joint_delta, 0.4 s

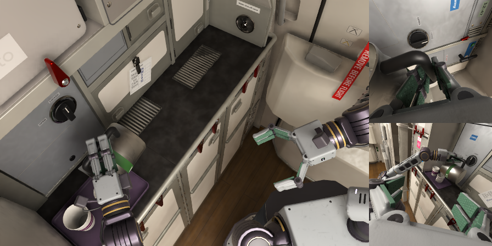R joints 101 8 -47 119 -87 60 30, 189 224 264, -9 92 -37, 100 9 0, 112. L joints 115 140 -64 131 100 -35 -86, 310 617 266, 97 18 15, -15 -2 99, 17. Torso joints 337. Camera -32 418 906, 49 -3 -87, -16 -98 -6

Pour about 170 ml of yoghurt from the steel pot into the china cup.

R500500500501500500500500 L501501501499502501500483
